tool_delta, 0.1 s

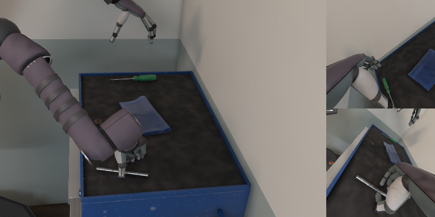R -53 752 844, 0 100 1, 12 -1 99, 9, tips 16 24 122, 16 61 123, 7 35 80, -9 33 70, -22 32 62. L -69 559 1304, 0 100 0, -98 0 -18, 114, tips 15 24 137, 21 -109 141, 4 -109 141, -13 -110 136, -28 -111 118. Camera 763, 4 54 84, 100 -7 0

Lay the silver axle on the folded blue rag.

R504501506500500500501t500500500i500500499m500500501r500500500l500500501 L500499500500500500500
